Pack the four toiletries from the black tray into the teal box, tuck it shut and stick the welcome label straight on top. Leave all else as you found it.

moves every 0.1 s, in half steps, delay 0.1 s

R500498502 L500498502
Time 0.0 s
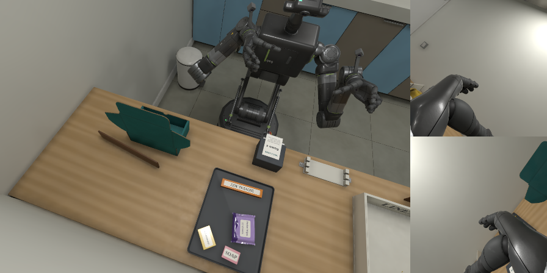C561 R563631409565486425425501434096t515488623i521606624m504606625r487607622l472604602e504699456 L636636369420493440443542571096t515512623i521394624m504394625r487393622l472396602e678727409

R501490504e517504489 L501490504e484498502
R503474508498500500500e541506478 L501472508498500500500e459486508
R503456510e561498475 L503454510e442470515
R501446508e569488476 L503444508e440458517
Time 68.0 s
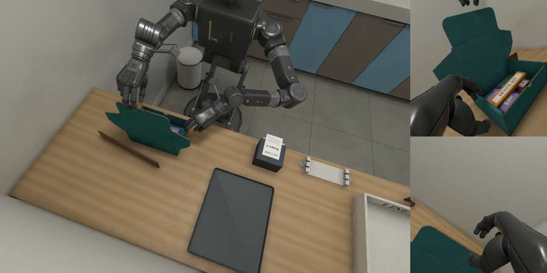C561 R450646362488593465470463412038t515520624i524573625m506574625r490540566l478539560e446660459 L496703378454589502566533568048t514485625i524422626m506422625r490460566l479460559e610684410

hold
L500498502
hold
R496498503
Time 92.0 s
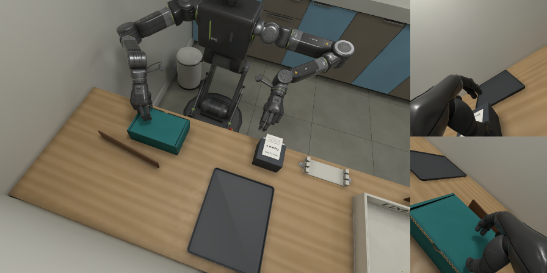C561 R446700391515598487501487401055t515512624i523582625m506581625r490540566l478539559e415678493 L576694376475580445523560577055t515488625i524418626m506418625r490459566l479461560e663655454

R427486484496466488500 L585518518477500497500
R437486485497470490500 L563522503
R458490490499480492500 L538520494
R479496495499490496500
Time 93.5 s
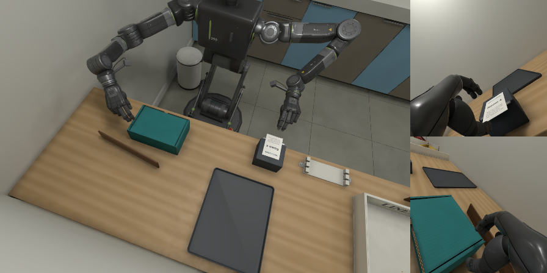C561 R429696387529595491527483405055t515512624i523582625m506581625r490540566l478539559e418676487 L596700378476571433524571566055t515488625i524418626m506418625r490459566l479461560e666644468

Rt500505500i500495500m500495500 L492534485t500489500i500512500m500512500
Rt500504500i500495500m500495500 L491540481t500489500i500511500m500511500
Rt500504500m500495500 L491534477t500496500m500505500
Ri500495500m500495500 L491522477t500495500m500503500
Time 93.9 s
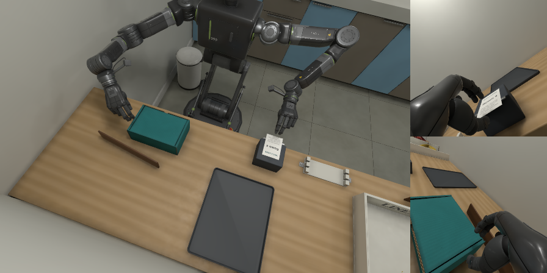C561 R429696387529595491527483405044t515517624i523576625m506576625r490540566l478539559e418676487 L594706374476571433524571567032t515478625i524430626m506430625r490459566l479461560e666649463

Rt500504500i500496500m500495500 L491510481t500496498i500503499m500502499
Ri500496500m500495500 L494504487t500497499i500501499m500501500
Rt499504500i500496500m500495500
Rt499504500i500496500m500495500 L500498498
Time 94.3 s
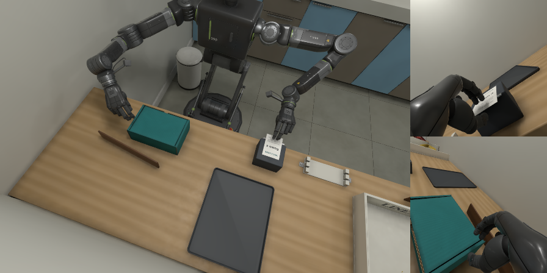C561 R429696387529595491527483405032t516522624i523570625m506568625r490540566l478539559e418676487 L593710370476571433524571567023t515472624i524435625m506434625r490459566l479461560e665654458

Rt500504500i500496500m500495500 L500498502
Rt500504500i500496500m500495500
Rt500504500i500496500m500495500
Rt500504500i500496500m500495500
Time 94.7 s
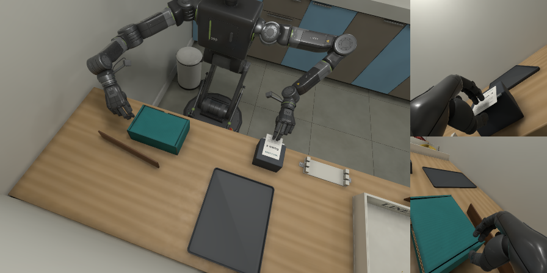C561 R429696387529595491527483405024t515526624i523566625m506563625r490540566l478539559e418676487 L593710370476571433524571567023t515472624i524434625m506434625r490459566l479461560e665654458

Rt500504500i500496500m500495500
Rt500504500i500496500m500495500
Rt500504500i500495500m500495500
Rt500504500i500495500m500495500
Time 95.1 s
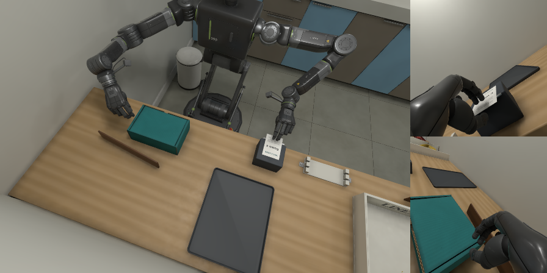C561 R429696387529595491527483405014t515530624i523561625m506557625r490540566l478539559e418676487 L593710370476571433524571567023t515472624i524434625m506434625r490459566l479461560e665654458

Rt500505500i500495500m500495500
Rt500505500i500495500
Rt500505500i500495500
Rt500505500i500495500 Lt500497500i500503500m500505500
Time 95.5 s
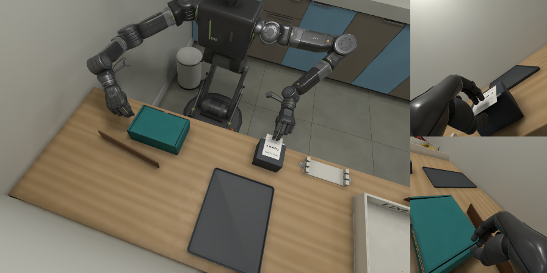C561 R429696387529595491527483405001t515536624i523555626m506551625r490540566l478539559e418676487 L593710370476571433524571567023t515472624i524434625m506434625r490459566l479461560e665654458

Rt500505500
Rt500505500 Li500503501m500505500
Rt500504499i500497499m500498499r500500499 Lt500497501i500503501m500505500
Rt500508497i499495498m500496498r500500497l501501498 Lt500497500i500504500m500505500
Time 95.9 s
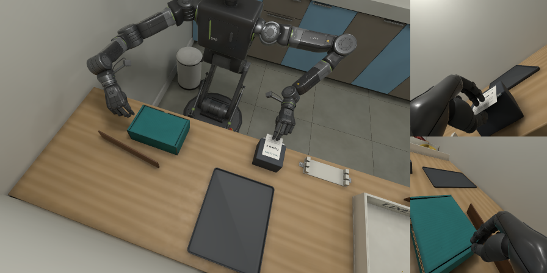C561 R429696387529595491527483405000t515540625i524551626m506551626r490540566l478539559e418676487 L593710370476571433524571567017t515470624i524437625m506438625r490459566l479461560e665654458

Rt500506497i499496498 Lt500496500i500506500m500505500
Rt500504499i499498499m500498499r500500497l501500497 Lt500495500i500506500m500505500
Rt500503499r500500497l500500498 Li500505500m500505500
Rl500500498 Lt500496500i500506500m500501500
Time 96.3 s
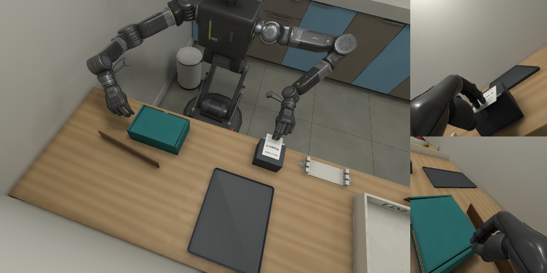C561 R429696387529595491527483405000t515542624i524550625m506550625r490540564l479540557e418676487 L593710370476571433524571567008t515466624i524442626m506444625r490459566l479461560e665654458

Rr500501498l500501498 Lt500498499i500502499m500502499
Lt500492497i499503498m500505497r500500499l500500499
Rr500501499 Lt501486495i498505497m500508496r500500497l501500497
Lt502482494i498507497m499509495
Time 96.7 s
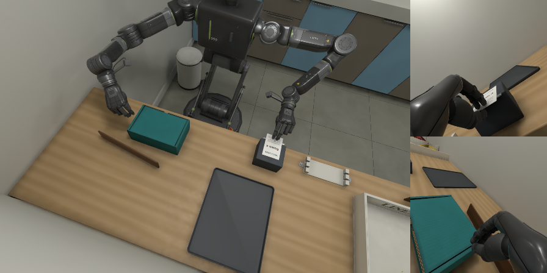C561 R429696387529595491527483405000t515541624i524550625m506550625r490540561l479540555e418676487 L593710370476570433524571566005t515465624i524446625m506444626r490459565l479461559e665654458

Lt501484494m499510495r500500497
L500502502r500500497l501500497
L500504502t502489496i499507497m499511495
R500498502 Lr500500497
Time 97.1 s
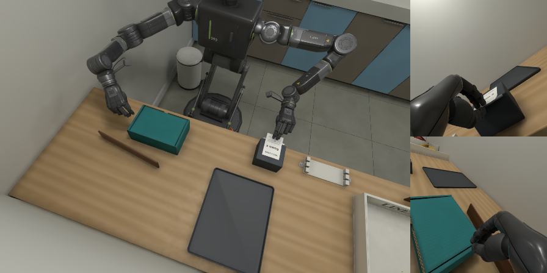C561 R429696387529595491527483405000t515541624i523550625m506550625r490541561l479540555e418676487 L593709370476570433523571566000t515460623i523446625m506444626r490460562l479461556e665654458

Lr500500497l500500498
Ll500500498
L500504502
L500498502r499499498l500499499
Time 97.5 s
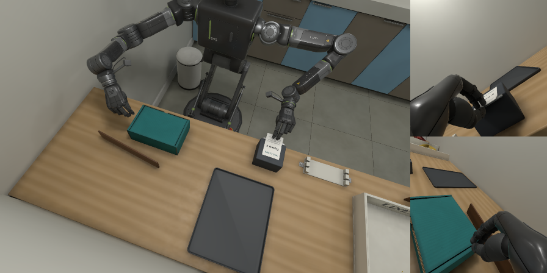C561 R429696387529595491527483405000t515541624i523550625m506550625r490541561l479540555e418676487 L593709370476570433524572566000t515461623i523447624m506445626r491460558l479461553e665654458

L500490502
L501476504
L501460506t501489496r500498499l500499499
L501444510
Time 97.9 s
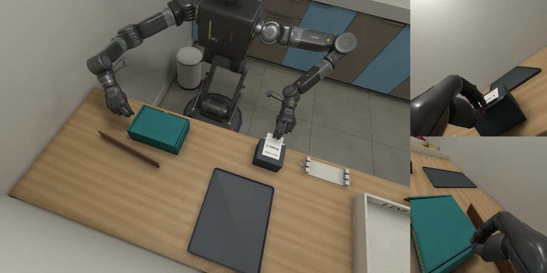C561 R429696387529595491527483405000t515541624i523550625m506550625r490541561l479540555e417676487 L593707369476570433524571566000t516460623i523447624m505447625r490459557l479460552e665653459

L501436510i498506498m500505497l500499499
L501434508l500499499
L499432504
L486414502i499507497
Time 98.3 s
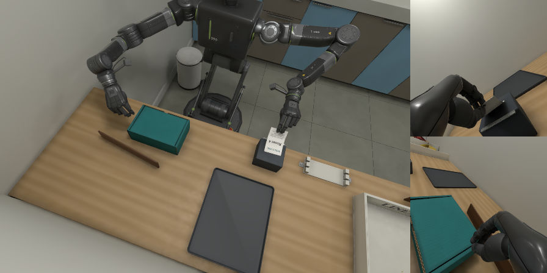C561 R429696387529595491527483405000t515541624i523550625m506550625r490541561l479540555e417676487 L593695371477571433524571567000t515459623i523448624m505449624r490457556l478459551e666647465

L464404501
L423428499496502503500
L388470496494502503500
L380496495494500503500
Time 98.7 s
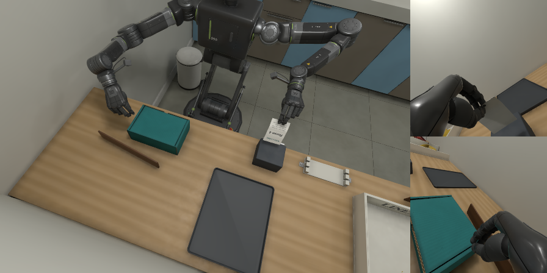C561 R429696387529595491527483405000t515541624i523550625m506550625r490541561l479540555e418676487 L585679371476570433524571566000t515459623i523448624m505449624r490457556l478458551e665643464

L390504496
L387504502494500501500
L378502508490500501500t500489496e392656395
L369502513488500504500e368632402
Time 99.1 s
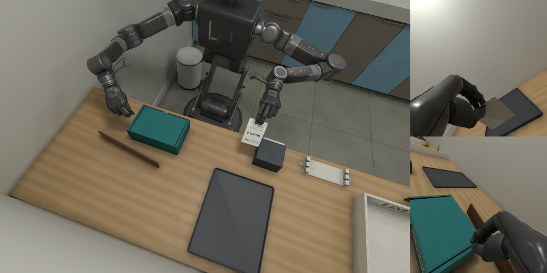C561 R429696387528595491527483405000t515541624i523550625m506550625r490541561l479540555e418676487 L561679370475568431523574564000t515459623i523448624m505449624r490457556l478458551e655675441

L365504518486500504500e359606420
L366506522486500504500e356588438
L370504525487500506500e356570456
L373504527487500506500e360558472
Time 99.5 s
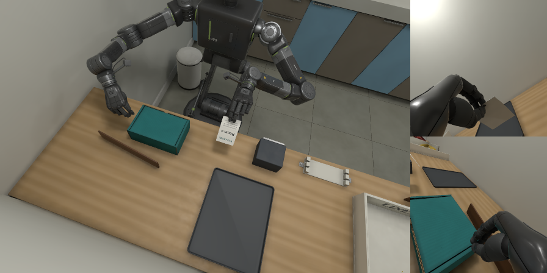C561 R429696387529595491527483405000t515541624i523550625m506550625r490541561l479540555e417676487 L534680372474561425520579557000t515459623i523448624m505449624r490457556l478458551e626698423

L373506527486502504500e364544482
L373506527486502504500e369534491
L372506525487500506500t499490497m500505498e372524499
L372504525487500506500e376514506
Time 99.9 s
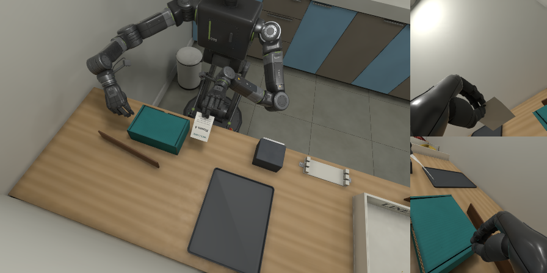C561 R429696387529595491527483405000t515541624i523550625m506550625r490541561l479540555e417676487 L507681377472553420518585550000t515459623i523448624m505449624r490457556l478458551e598708419

L374504525486502504500e384502509
L375506527486502504500t499489496i499507498m500506497e388488510
L376506524487500506500e389484516
L392504522489500506500e402486522
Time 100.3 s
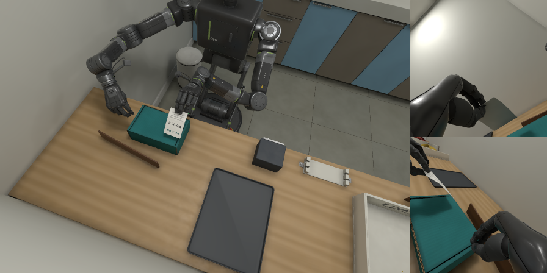C561 R428696387529595491527483405000t515541624i523550625m506550625r490541561l479540555e417676487 L480682382470544415515590541000t515459623i523448624m506448625r490457556l478458551e572709421

L414502517492502503500e423488523
L449500512494502503500e454490515
L482500505e481496507
hold
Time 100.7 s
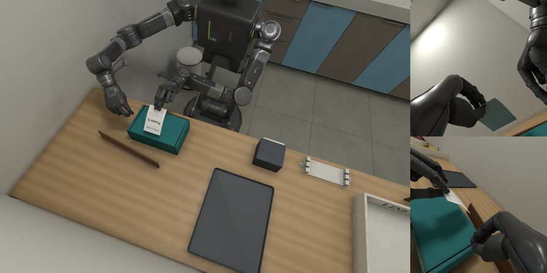C561 R428696387529595491527483405000t515541624i523550625m506550625r490541561l479540555e417676487 L460683385469537413513593535000t515459623i524449625m506448625r490457556l478458551e556706425

hold
hold
hold
hold
hold
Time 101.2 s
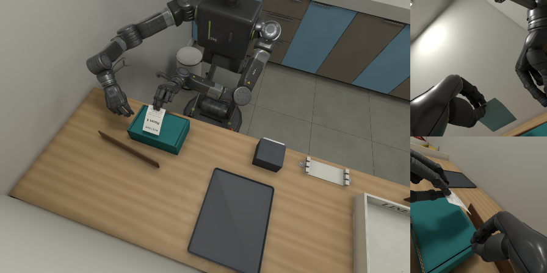C561 R428696387529595491527483405000t515541624i523550625m506550625r490541561l479540555e417676487 L460683385469537413512593535000t515459623i524449625m506448625r490457556l478458551e556706425

L506496499
hold
L504498501t499488496i498507497m499507497
hold
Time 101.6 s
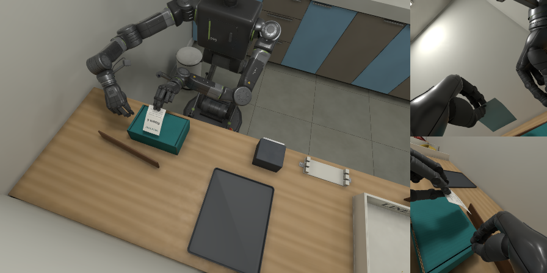C561 R428696387529595491527483405000t515541624i523550625m506550625r490541561l479540555e417676487 L460683385469537413512593535000t515460623i524449625m506448625r490457556l478458551e556706425

L502498502
L502500502
L507510503500498502500
R508498499 L509524507
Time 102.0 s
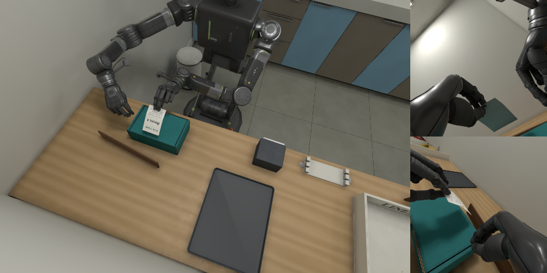C561 R428696387529595491527483405000t515541624i523550625m506550625r490541561l479540555e417676487 L460684385469537413512593535000t515460624i524449625m506449625r490457556l478458551e556707425

R525500490 L509534509500498502500
R545504479 L509538509500498502500
R568508466e520498471 L507536509
R581510458 L508530511
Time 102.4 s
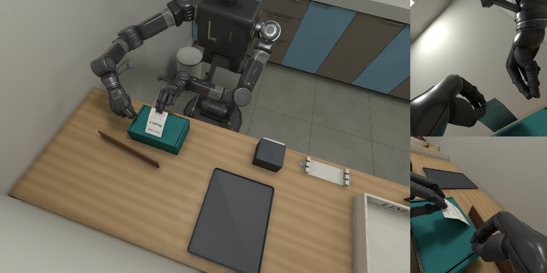C561 R434697384529595491527483405000t515541624i523550625m506550625r490541561l479540555e419677485 L462691387469537412511593536000t515460624i524449625m506449625r490457556l478458551e557710427

R588508455 L508526513
R585512457 L506528515
R568516466500500502500 L506528513e503510506
R549520477 L506528513e503510506
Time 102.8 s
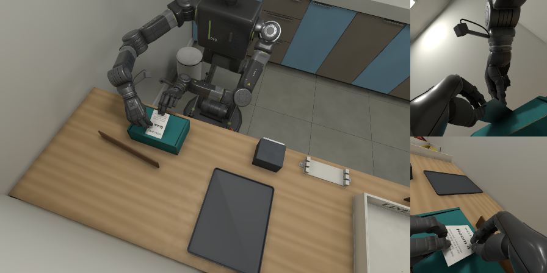C561 R453701374528596491527483405000t515541624i523550625m506550625r490541561l479540555e427677476 L463698390469537412510593536000t515460624i524449625m506449625r490457556l478458551e559714430

R527522488 L505522509e503508506
R510522499 L503516506e501506504
R502520502
R500514502 L502502502
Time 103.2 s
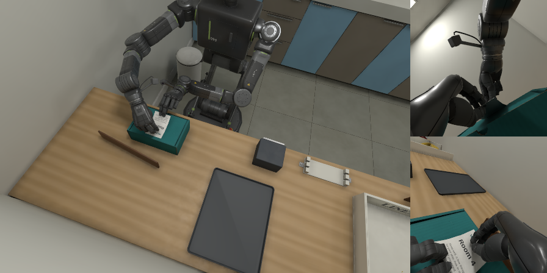C561 R456705372528596491527483405000t515541624i523550625m506550625r490541561l479540555e428679474 L463702391469537412510593536000t515460624i524449625m506449625r490457556l478458551e559715430

L502498502502500502500
hold
Rt501506498i499497499m500498500
Rt501511496i499494498m500496498r500501499
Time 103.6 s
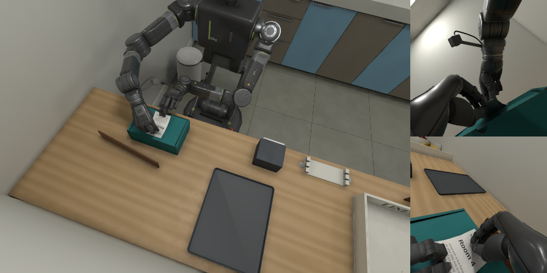C561 R456705372528595490527483405000t515541624i523550625m506549624r490541561l479540555e428680474 L463703391469538413510593536000t515460624i524449625m506449625r490457556l478458551e559715431

Rt501513495m499495498r500501498l500501498 Lt500488496i498507497
Rr500501497 Lt500494498i499504498m500503498
Rl500501498 Lt500501500i500499500m500499500
Rt501511496r500501498l500500498 L502496500
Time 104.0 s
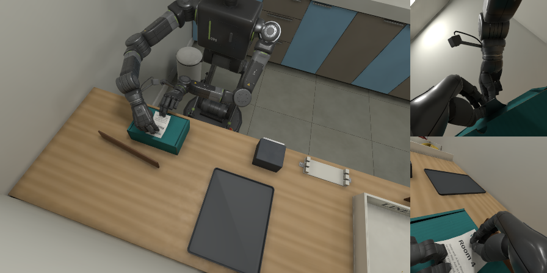C561 R456705372528595490527483405000t515543624i524550625m506549624r490542558l478541553e428680474 L463703391469538413510593537000t515460624i524449625m506448625r490457556l478458551e559715431

Rr500501498 Lt500502500i500498500m500498500
Rl500500499 Lt500502500i500498500m500498500
Lt500504500i500496500m500496500
Rt500502499i499499499m501500500r499501499l500501499 Lt500507500i500493500m500493500r500502503l500501501
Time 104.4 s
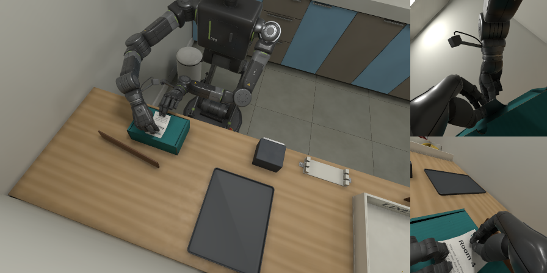C561 R456705372528595490527482405000t515543624i524550625m505549624r490543556l478541551e428680474 L463702391469538413510593537001t515462624i524447625m506446625r490457556l478458551e559715431

Rr500500501l501500501 Lt500508500r500502506l501502505
Rr500499502l501499502 Lt500507500i500495501r500502506l500501504
Rt500506498i499497499m500498500r500499503l501498503 Lr500500503l501501506
Rt501510496i498494498m499496499l500499502 L505498507r500500502
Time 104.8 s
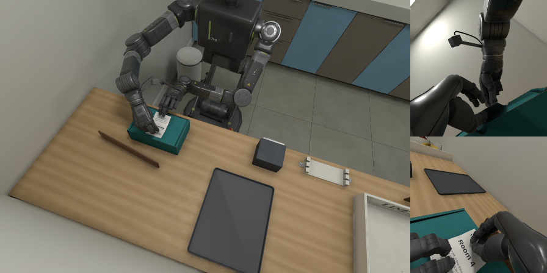C561 R456705372528595490527483405000t515542624i524550625m507549623r490542558l479541553e428680474 L463702391469538413510593536016t515471624i524439625m506440625r490460562l478460555e559715431

Rt501512496m499495499r500500499l500501500 L506498515t500501501r500500502l501501504
Rr500501498l500501498 L510496527l500500502
R501508504 L514494538t499498500r500500502
Rr500501498 L529494532504506497500r500500502l500500501
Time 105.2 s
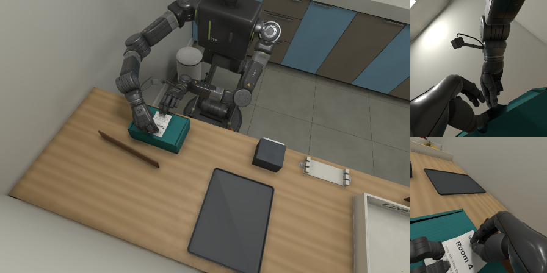C561 R456705372528595491527483405000t516542624i523550625m506546623r490542557l478541552e428680474 L464702394469538413510593536018t516473625i524439626m506439625r490460564l479461559e560716431

L548490511509514493500t499497499
L568486482517522489500t499496499e595490458
L577486458522530487500e619472446
L570490443521528489500e616462451
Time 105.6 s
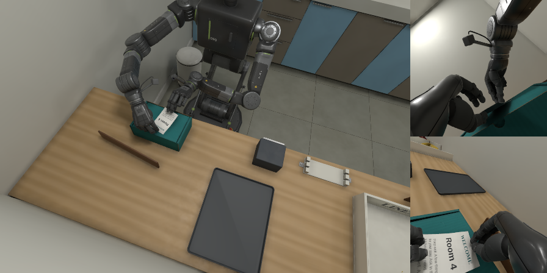C561 R456705372528596491527483405000t516542624i524550625m506547623r490543556l478541551e428680474 L474701394462546420520589542015t515469624i524439626m506439625r490460566l479461560e571717428

L551500436513520492500e590464465
L531512447507512495500t500499500
L515522465
R500508502 L506528485502502500500
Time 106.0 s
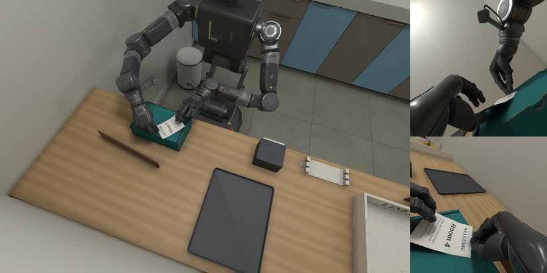C561 R456705372528596491527483405000t516542624i524550625m506546623r490543556l478541551e428679475 L483702383455555430531583546013t515468624i524439626m506439625r490460566l479461560e590710420

R501506504 L503526493
R507506517l500501499 L504518497t499503501
R513508536 Lt498507502
R518508552 Lt497510503
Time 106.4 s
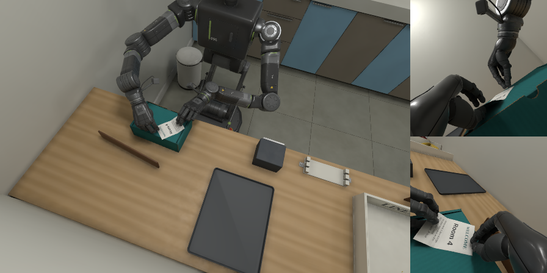C561 R457705374528596490527483405000t516543624i524550625m506548624r490543556l478542551e428680475 L484706382454556431531583546005t517460622i524439626m506439625r490460566l479461560e592712421

R521508558e465510548 Lt497513503
R521510558 Lt496515503
R521508558t500507498i499496499m500499500r499501499 Lt496516504
R521508558t500502499i500498499m500501500r499500500l501499501 Lt496518504
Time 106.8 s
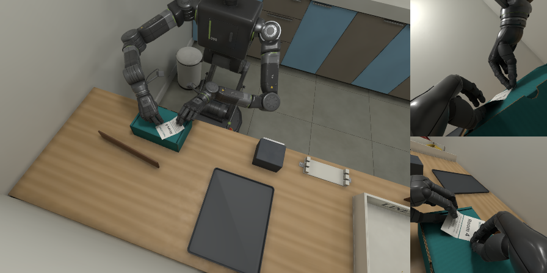C561 R460705385528596490527482405000t516543624i524550625m506548624r490543556l478542550e421682484 L484706382454555431530583546006t516460622i524439626m506439625r490460566l479461560e592712421

R521508558i500498499r500499502l501499502 Lt496519504
R534508537t500502499r500498503l501499503 Lt496520503
R552506507r500499503l501499503 Lt496521503
R542504472m500500501r500499502 Lt496522503
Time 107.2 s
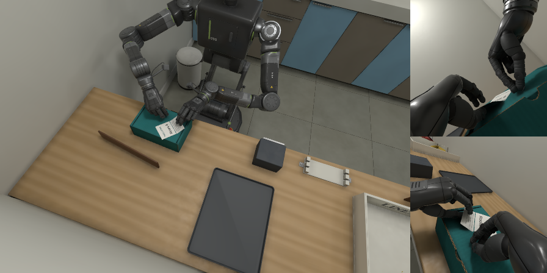C561 R466706394528596490527482405000t516542624i524550625m506548623r490542558l478541553e417683491 L484705382454555431530583546008t516462623i524439626m506439625r490460566l479461560e592711421

R512504444t500506498i499497499m500499501r500500502l500499502 Lt496523503
R485502427t501511496i498495498m500497499r500500501l501500500 L502514498t496524503
R475502423t501512496i498494498r500501498l500501498 Lt495525503
R472502421 Lt495526503
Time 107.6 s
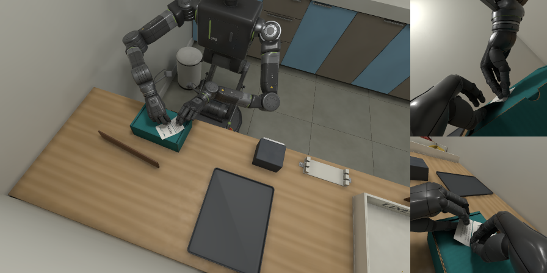C561 R467706382528596491527483405000t516542624i524550625m506547623r490542560l479540554e423683482 L484705382454555431530584546009t516463623i524439626m506439625r490460566l479461560e592711421

R473502423t500511496 Lt496527503
R464504449m500498500r500501498l500501498 Lt496527502
R450504487e500490498 Lt496528502
R435506514e479496519 Lt495529502
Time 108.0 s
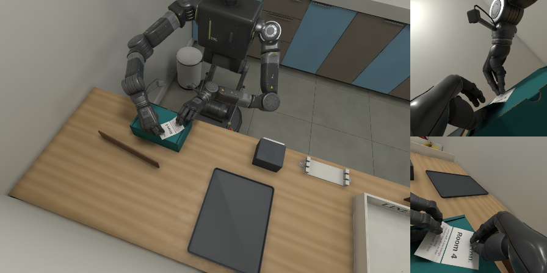C561 R461705370528595491527483405000t516543624i524550625m506547623r490543557l478542552e431680472 L484705382453555431530584546010t516464624i524439626m506439625r490460566l479461560e592711421

R431506524r500500499e474502526 Lt494529502
R453506539500500500500e467510537 Lt494530502
R488508558e456516555
R517508574 Lt494530502
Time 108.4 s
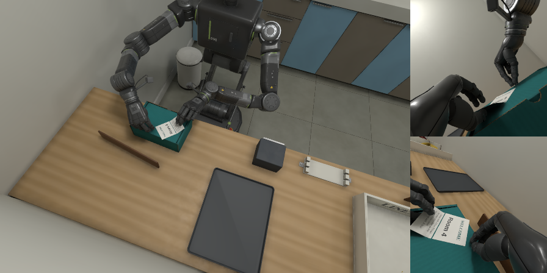C561 R450705376528595490527482405000t516543624i524550625m506548624r490543556l478542551e426679476 L483704382453555430530584546011t516466623i524439626m506439625r490460566l479461560e592711421

R528508579 Lt495530502
R530508580
R529508577t499502500i499498500m500501501r500501499 Lt495531502
R523508559i499498499r500500501l501499501
